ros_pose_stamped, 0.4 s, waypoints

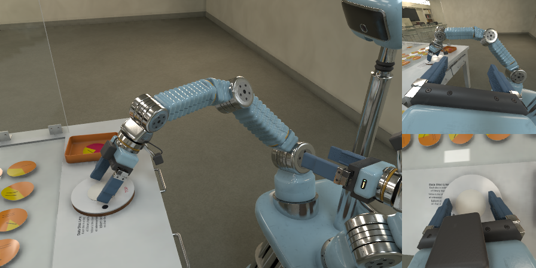R 705 -41 813, 62 9 -78, 15 -99 0, 88. L 252 191 962, 42 -91 -7, -88 -39 -26, 94. Camera 648 687 1362, -23 -83 -51, -96 27 -1
right_pose: {position: {x: 0.7047, y: -0.0412, z: 0.8126}, orientation: {x: -0.940, y: -0.069, z: -0.333, w: 0.025}}
right_gripper: {position: 0.0880}
left_pose: {position: {x: 0.2515, y: 0.1910, z: 0.9621}, orientation: {x: 0.560, y: -0.470, z: 0.618, w: 0.290}}
left_gripper: {position: 0.0940}

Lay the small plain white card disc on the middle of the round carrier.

right_pose: {position: {x: 0.6937, y: -0.0430, z: 0.8510}, orientation: {x: -0.940, y: -0.069, z: -0.333, w: 0.025}}
right_gripper: {position: 0.0940}
left_pose: {position: {x: 0.2515, y: 0.1911, z: 0.9620}, orientation: {x: 0.560, y: -0.471, z: 0.618, w: 0.289}}
